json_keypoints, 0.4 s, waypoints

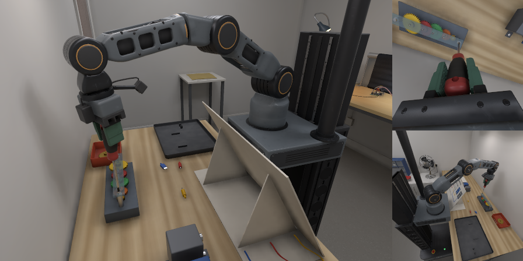R 616 183 252, -10 -6 -99, -52 85 0, 31. Base. Camera 566 717 498, -26 -86 -43, -96 29 -1
{"arm": {"points": [628.2, 190.0, 370.8, 630.0, 160.7, 251.6, 603.0, 204.5, 251.5]}, "base": [0.0, 0.0, 0.000]}

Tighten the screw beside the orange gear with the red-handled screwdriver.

{"arm": {"points": [630.5, 187.8, 364.7, 619.7, 174.4, 245.5, 614.3, 193.7, 245.5]}, "base": [0.1, 0.0, 0.000]}
